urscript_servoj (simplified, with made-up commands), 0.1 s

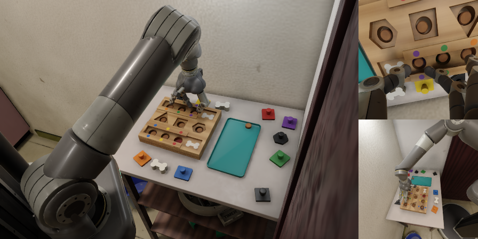R joints -21 60 35 85 -56 56 -63, 509 435 68, 0 0 -100, -48 88 0, 26, tips 0 -26 176, 30 99 175, 0 23 177, -30 102 174. Torso joints 883. Base. Camera 234 -392 914, 16 67 -72, 93 -36 -12
servoj([-0.3659, 1.0466, 0.6078, 1.4867, -0.9861, 0.9788, -1.0952])
rq_move(212)
set_thumb([0.000, -0.026, 0.176])
set_index([0.030, 0.099, 0.175])
set_middle([0.000, 0.023, 0.177])
set_ring([-0.030, 0.102, 0.174])
set_torso([0.883])
set_base([0.000, 0.000, 0.0000])

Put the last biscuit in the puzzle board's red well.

servoj([-0.3289, 1.0215, 0.6020, 1.4838, -0.9594, 0.9975, -1.0754])
rq_move(202)
set_thumb([0.000, -0.028, 0.175])
set_index([0.030, 0.113, 0.166])
set_middle([0.000, 0.026, 0.177])
set_ring([-0.030, 0.114, 0.166])
set_base([0.000, 0.000, -0.0001])
